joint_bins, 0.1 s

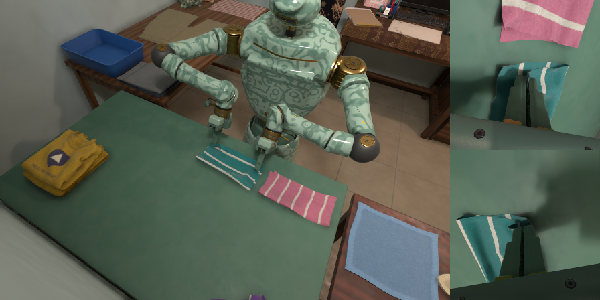R joints 109 37 -106 133 -152 97 164, 465 -127 785, 37 0 -93, -93 5 -37, 2. L joints 94 30 -97 130 77 -116 46, 497 84 786, 58 0 -82, 82 -5 58, 2. Torso joints 168. Base. Camera 1053 218 1541, -57 -29 -77, -49 87 3

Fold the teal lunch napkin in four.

128 127 127 130 125 130 130 27 128 128 128 129 129 128 128 39 128 128 128 128
